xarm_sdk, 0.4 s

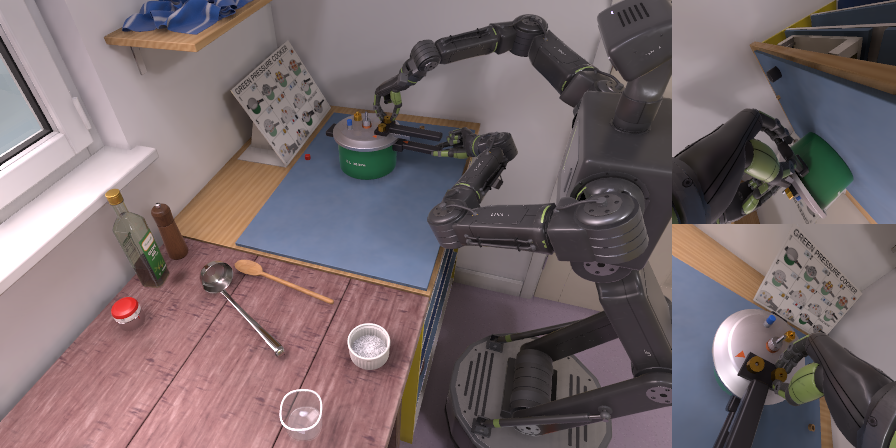R 585 -294 186, 0 0 -100, 98 -18 0, 16, tips 15 32 124, 24 63 125, 6 63 125, -10 41 57, -22 42 51. L 419 -254 114, 95 1 -30, 7 96 27, 23, tips 15 -27 124, 24 -64 126, 6 -67 125, -10 -43 56, -22 -42 51. Base. Camera 230 899 877, 32 -67 -67, -93 -37 -7
right.set_servo_cartesian([585.0, -293.5, 186.2, -179.8, 0.0, 79.6])
right.set_gripper_position(144)
right.move_thumb(15.5, 31.8, 124.0)
right.move_index(23.6, 62.8, 125.1)
right.move_middle(5.9, 63.1, 124.8)
right.move_ring(-9.8, 41.3, 56.7)
right.move_little(-21.8, 41.6, 51.1)
left.set_servo_cartesian([419.0, -253.8, 114.5, 138.2, 66.6, 136.6])
left.set_gripper_position(208)
left.move_thumb(15.1, -27.2, 124.1)
left.move_index(24.3, -64.2, 125.6)
left.move_middle(6.5, -67.0, 125.2)
left.move_ring(-9.8, -42.9, 55.5)
left.move_little(-22.0, -41.6, 50.6)
base.move(0.0, 0.0, 0.0)

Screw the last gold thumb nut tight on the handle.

right.set_servo_cartesian([585.1, -294.6, 185.9, -179.6, 0.0, 28.1])
right.set_gripper_position(9)
right.move_thumb(16.2, 41.9, 121.0)
right.move_index(22.1, 56.7, 123.1)
right.move_middle(5.8, 57.3, 122.9)
right.move_ring(-10.3, 43.6, 55.5)
right.move_little(-21.4, 41.2, 51.5)
left.set_servo_cartesian([419.0, -253.6, 115.0, 138.3, 66.6, 136.8])
left.set_gripper_position(70)
left.move_thumb(13.9, -35.9, 122.1)
left.move_index(23.8, -62.9, 125.3)
left.move_middle(6.3, -58.6, 122.1)
left.move_ring(-9.9, -43.1, 55.3)
left.move_little(-21.7, -41.6, 50.5)
base.move(0.0, -0.1, 0.0)
